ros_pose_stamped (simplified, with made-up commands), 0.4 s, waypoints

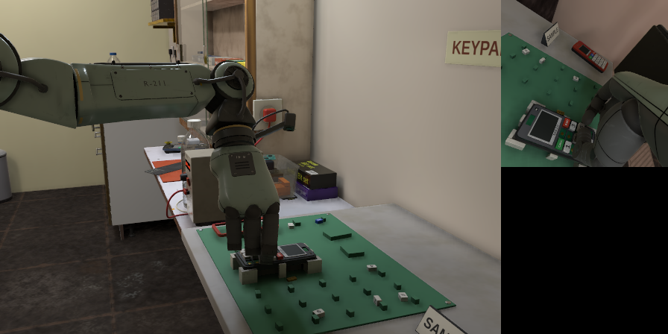R 459 55 31, 4 6 -100, 9 -99 -5, 0, tips 22 42 129, 25 68 131, 8 53 78, -13 51 69. Base. Camera 397 -592 342, 7 96 -26, 100 -8 -1
pose: {position: {x: 0.4586, y: 0.0547, z: 0.0313}, orientation: {x: -0.998, y: -0.044, z: -0.024, w: 0.027}}
gripper: {position: 0.0000}
thumb: {thumb_x: 0.0224, thumb_y: 0.0420, thumb_z: 0.1285}
index: {index_x: 0.0249, index_y: 0.0683, index_z: 0.1307}
middle: {middle_x: 0.0084, middle_y: 0.0530, middle_z: 0.0783}
ring: {ring_x: -0.0134, ring_y: 0.0512, ring_z: 0.0694}
base: {forward: 0.0000, left: 0.0000, turn_left: 0.000}

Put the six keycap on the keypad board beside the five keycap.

pose: {position: {x: 0.4591, y: 0.0544, z: 0.0298}, orientation: {x: -0.998, y: -0.056, z: -0.012, w: 0.020}}
thumb: {thumb_x: 0.0223, thumb_y: 0.0451, thumb_z: 0.1266}
index: {index_x: 0.0254, index_y: 0.0651, index_z: 0.1288}
middle: {middle_x: 0.0084, middle_y: 0.0530, middle_z: 0.0781}
ring: {ring_x: -0.0134, ring_y: 0.0508, ring_z: 0.0694}
